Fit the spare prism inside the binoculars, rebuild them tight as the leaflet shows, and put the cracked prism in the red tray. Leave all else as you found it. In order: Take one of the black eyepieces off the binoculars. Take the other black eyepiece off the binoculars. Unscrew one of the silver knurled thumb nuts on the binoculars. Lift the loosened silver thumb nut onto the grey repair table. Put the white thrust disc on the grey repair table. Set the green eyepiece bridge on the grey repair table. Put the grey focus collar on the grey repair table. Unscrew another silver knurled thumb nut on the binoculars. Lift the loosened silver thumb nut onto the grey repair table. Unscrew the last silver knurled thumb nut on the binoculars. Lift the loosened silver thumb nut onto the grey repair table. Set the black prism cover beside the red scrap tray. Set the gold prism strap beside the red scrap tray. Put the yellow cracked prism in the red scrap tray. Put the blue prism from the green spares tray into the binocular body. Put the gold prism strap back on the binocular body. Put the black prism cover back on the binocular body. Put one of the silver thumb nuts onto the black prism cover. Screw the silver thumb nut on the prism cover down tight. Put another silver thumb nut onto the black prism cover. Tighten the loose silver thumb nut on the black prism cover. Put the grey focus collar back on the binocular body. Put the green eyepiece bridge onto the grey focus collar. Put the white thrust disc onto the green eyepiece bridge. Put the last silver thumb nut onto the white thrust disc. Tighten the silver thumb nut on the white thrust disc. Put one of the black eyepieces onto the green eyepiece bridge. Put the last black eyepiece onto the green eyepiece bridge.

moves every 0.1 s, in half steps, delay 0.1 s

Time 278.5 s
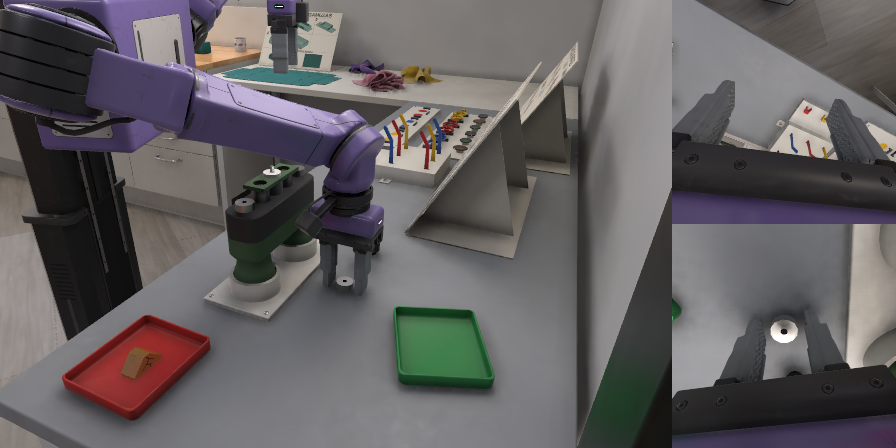C527 R503604399500600500409500541041e434519363 L474542504500600500510500599094e452481585

hold
hold
hold
R498500500500500500494
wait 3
R500476500
R500448500
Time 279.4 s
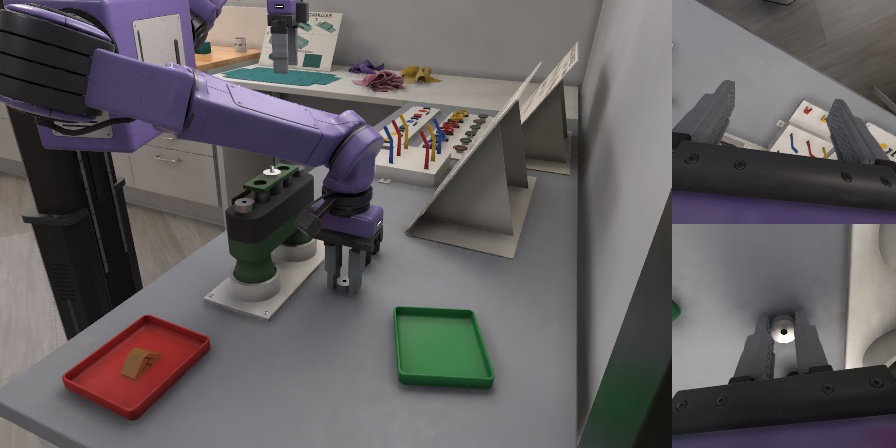C527 R503604399500600500409500541024e434519363 L474542504500600500510500599094e452481585

R500410500
R500382500e476466492
R500368500500494500500
R500366502500484500500
R498374500500448502500
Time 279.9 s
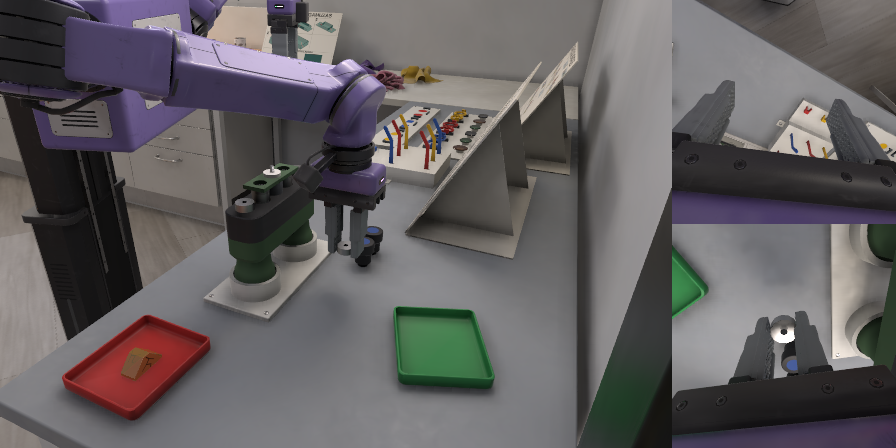C527 R503586399501600500408501540024e430514362 L474542504500600500510500599094e452481585

R496384501500408502500
R491394504500376502500e489488498
R485400507498360500500e489494496
R472408512498354500500
R458416516500352500500
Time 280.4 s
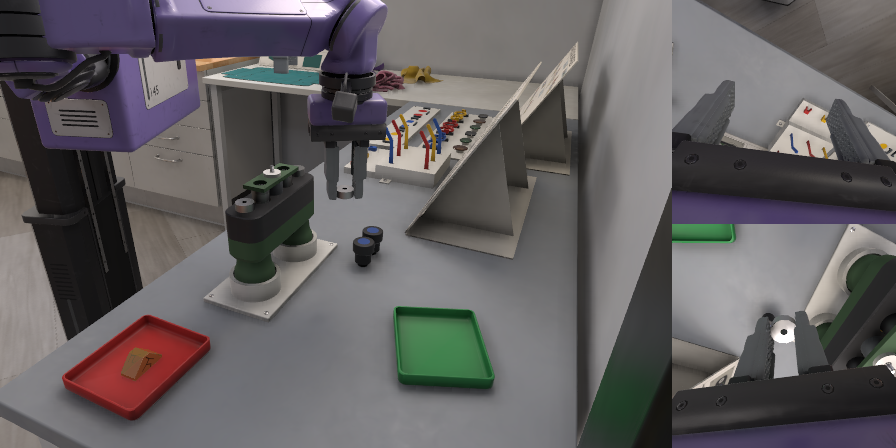C527 R501563400500600500405500468024e427510361 L474542504500600500510500599094e452481585

R441430524500352500500
R428444528500352500500
R419460532500352500500e460516481
R413476533498350502500e462524481
R411492534498350502500
